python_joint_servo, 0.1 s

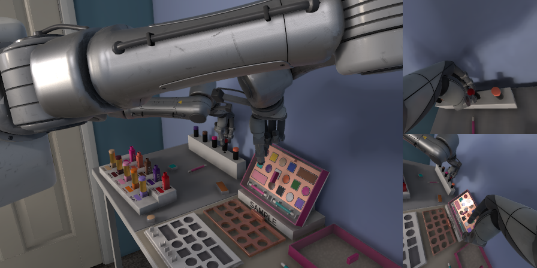R joints 86 86 -93 122 -110 41 -137, 525 -260 251, -1 0 -100, 92 39 -1, 14, tips 15 30 134, 16 72 136, 7 47 80, -11 43 71. L joints 54 20 -56 77 20 -81 74, 763 67 107, 0 0 -100, -97 -24 0, 12, tips 16 -36 134, 26 -65 135, 7 -64 135, -11 -43 70. Torso joints 791. Camera -79 -683 614, 64 66 -39, 71 -71 -3
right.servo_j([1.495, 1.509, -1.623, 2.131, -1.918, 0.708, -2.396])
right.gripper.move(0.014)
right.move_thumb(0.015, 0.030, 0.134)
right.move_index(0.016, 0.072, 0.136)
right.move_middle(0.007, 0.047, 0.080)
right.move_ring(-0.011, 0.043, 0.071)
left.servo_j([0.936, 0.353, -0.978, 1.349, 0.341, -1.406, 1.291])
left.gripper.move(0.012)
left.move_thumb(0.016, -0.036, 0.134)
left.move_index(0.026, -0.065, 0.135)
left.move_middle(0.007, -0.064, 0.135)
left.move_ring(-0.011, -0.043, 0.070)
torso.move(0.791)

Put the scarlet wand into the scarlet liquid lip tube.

right.servo_j([1.494, 1.509, -1.624, 2.133, -1.921, 0.708, -2.394])
right.gripper.move(0.013)
right.move_thumb(0.015, 0.029, 0.134)
right.move_index(0.016, 0.071, 0.136)
left.servo_j([0.970, 0.374, -0.945, 1.423, 0.375, -1.495, 1.282])
left.gripper.move(0.000)
left.move_thumb(0.017, -0.051, 0.129)
left.move_index(0.025, -0.059, 0.133)
left.move_middle(0.006, -0.059, 0.132)
left.move_ring(-0.011, -0.043, 0.067)
